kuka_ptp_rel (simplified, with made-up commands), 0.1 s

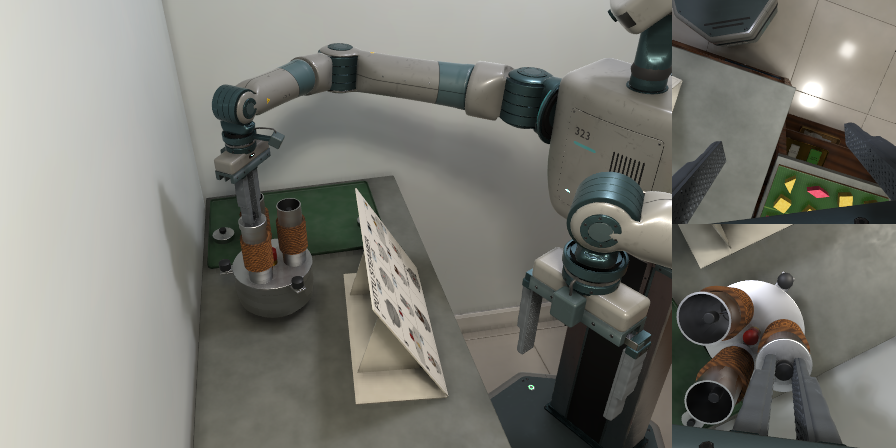R joints 96 62 -89 85 -88 96 -92, 628 -498 293, 1 0 -100, 90 43 1, 18. L joints 114 47 -96 109 -71 96 -118, 547 251 399, 0 0 -100, 0 100 0, 128. Torso joints 752. Base. Camera 1088 549 1050, -44 -69 -58, -82 57 -5

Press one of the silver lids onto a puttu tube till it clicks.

R: PTP_REL {A1 0.90, A2 -0.03, A3 -1.68, A4 -0.08, A5 0.53, A6 -0.82, A7 -0.07}
R: GRIP(0.5)
L: PTP_REL {A1 0.04, A2 -0.09, A3 0.02, A4 -0.17, A5 0.06, A6 0.08, A7 -0.07}
SET_torso({t1 -1.0})
